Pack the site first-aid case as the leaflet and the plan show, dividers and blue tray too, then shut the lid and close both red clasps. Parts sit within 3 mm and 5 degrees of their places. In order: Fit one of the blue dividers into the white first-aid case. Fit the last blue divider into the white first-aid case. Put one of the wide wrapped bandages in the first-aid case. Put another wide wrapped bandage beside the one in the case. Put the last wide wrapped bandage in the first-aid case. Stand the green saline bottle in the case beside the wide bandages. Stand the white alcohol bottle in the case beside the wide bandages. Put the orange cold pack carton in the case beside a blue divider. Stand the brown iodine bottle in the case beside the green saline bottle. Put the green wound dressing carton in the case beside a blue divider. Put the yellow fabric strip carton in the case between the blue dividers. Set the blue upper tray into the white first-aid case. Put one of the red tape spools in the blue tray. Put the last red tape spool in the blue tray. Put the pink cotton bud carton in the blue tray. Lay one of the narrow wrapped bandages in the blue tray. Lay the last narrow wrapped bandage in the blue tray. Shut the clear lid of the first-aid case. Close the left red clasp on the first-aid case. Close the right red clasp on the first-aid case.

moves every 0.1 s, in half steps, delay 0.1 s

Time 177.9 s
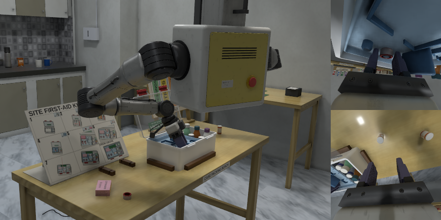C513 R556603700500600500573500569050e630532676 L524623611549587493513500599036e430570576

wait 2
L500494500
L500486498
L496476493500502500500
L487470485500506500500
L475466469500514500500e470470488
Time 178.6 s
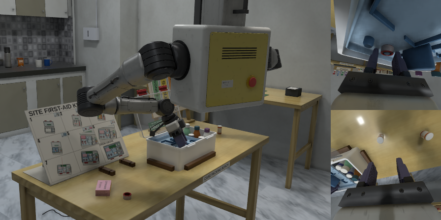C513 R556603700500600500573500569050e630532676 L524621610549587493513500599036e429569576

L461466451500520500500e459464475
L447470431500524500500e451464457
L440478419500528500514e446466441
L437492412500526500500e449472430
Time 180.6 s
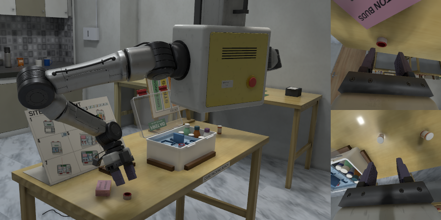C513 R556603700500600500573500569050e630532676 L470632531540587470561500579050e407543498

hold
L500500500
hold
hold
hold
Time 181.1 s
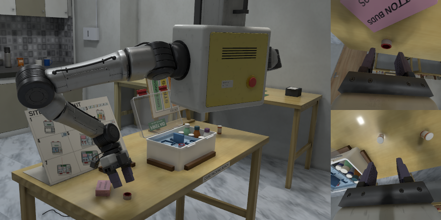C513 R556603700500600500573500569050e630532676 L468633529539587470562500579050e407542496

hold
L502506499500500500494
L507514496
L513526491498500500500
L515532487
L515532487
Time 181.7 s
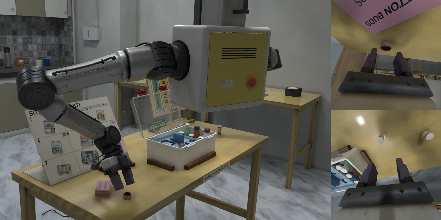C513 R556603700500600500573500569050e630532676 L470635528539587469562500578044e407544498

L513528491
L508518494
L505510497
hold
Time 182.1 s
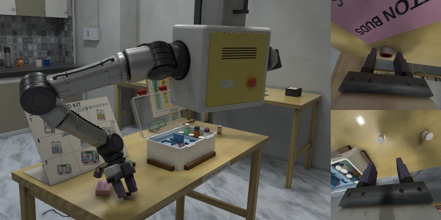C513 R556603700500600500573500569050e630532676 L472641526539586469562500579044e407548500

L500502500
hold
L500500500500500500460
L500500500500500500460
L500500500500500500460
hold
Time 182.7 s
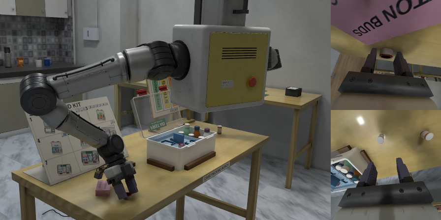C513 R556603700500600500573500569050e630532676 L473642526539586469562500579044e407548500

L500500500500500500460
L500500500500500500467
hold
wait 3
L500494500
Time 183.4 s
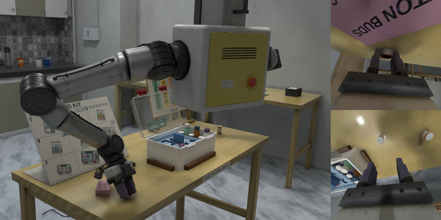C513 R556603700500600500573500569050e630532676 L473642526539586469562500579028e407548500

L500488502
L503478511502506500500
L511470523502512500500
L521460540500520500500
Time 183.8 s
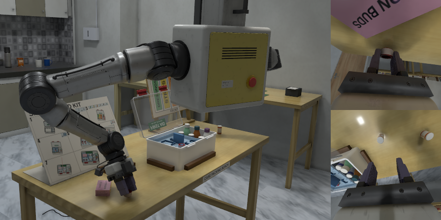C513 R556603700500600500573500569050e630532676 L473639527538587469564500577028e407547500

L528452554500528498500
L533446568502534499500
L536446573502538499500
L537446575502538499500e496518623
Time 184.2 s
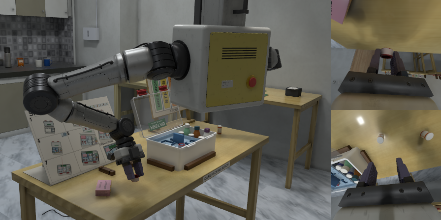C513 R556603700500600500573500569050e630532676 L479628539532587462578499562028e405550512

L537446577502538499500e503512630
L535446577502538499500e512504635
L535446575500538498500
L535446575502538499500
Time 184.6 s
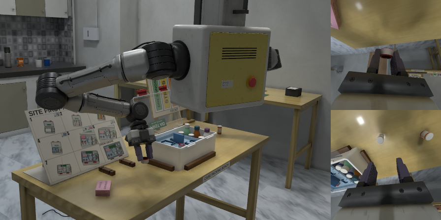C513 R556603700500600500573500569050e630532676 L486617555521588456592497538028e406553538

L537446577502538499500
L537452577502538499500
L540462578500538498500
L545482577500538500500
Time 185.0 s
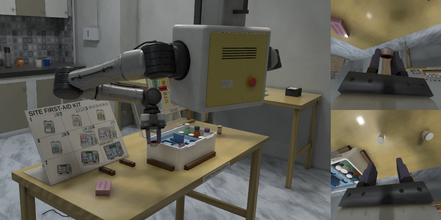C513 R556603700500600500573500569050e630532676 L494606571509588453599496511028e412550564

L551502577500538502500
L555522577499540504500
L557536578499538504500
L556542574499536504500
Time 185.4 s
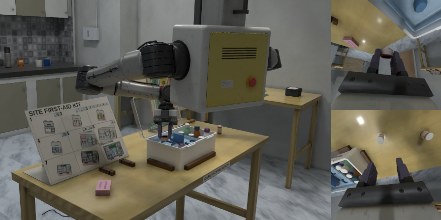C513 R556603700500600500573500569050e630532676 L504608587494587452599497483028e427550586

L550540566499532504500
L537534550499524504500e569508548
Re498494501 L525528533500516502500
L512520517
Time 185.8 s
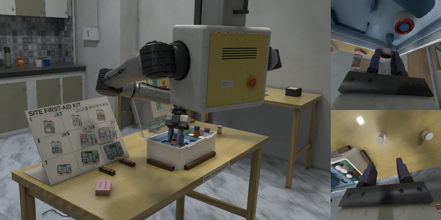C513 R556603700500600500573500569050e630532676 L514616599482586453593500464028e445554600

L503512505502504500500
L498506500
hold
L500500500
